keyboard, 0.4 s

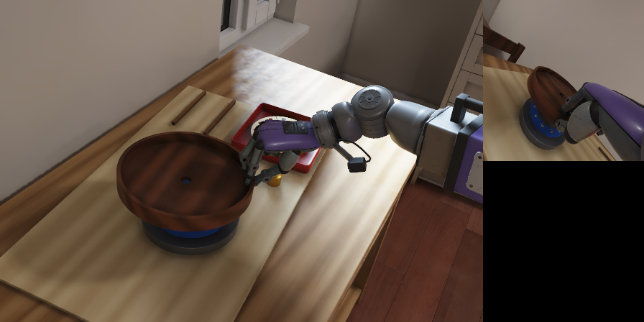R 75 584 691, -40 91 -1, -91 -40 -3, 0, tips 15 39 121, 24 53 121, 6 53 123, -8 29 64, -17 31 56. Base. Camera 1484, 6 62 78, 100 -10 0

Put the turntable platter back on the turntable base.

> d9 f17 w7
